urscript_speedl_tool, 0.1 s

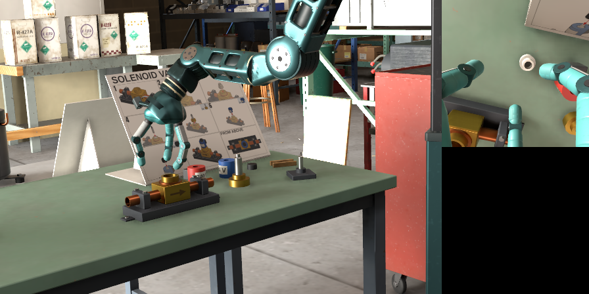R -154 366 1688, -12 99 5, 92 9 37, 73, tips 0 -51 153, 36 21 153, -36 21 153. Base. Camera 444, -1 20 98, 100 5 0

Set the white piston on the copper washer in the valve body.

speedl(in_tool([0.054, 0.029, 0.044, -0.26, -0.15, -0.11]), a=5)
rq_move(167)
set_thumb([0.000, 0.055, 0.000])
set_index([-0.030, -0.017, 0.001])
set_middle([0.039, -0.017, 0.001])
set_base([0.000, 0.000, 0.00])
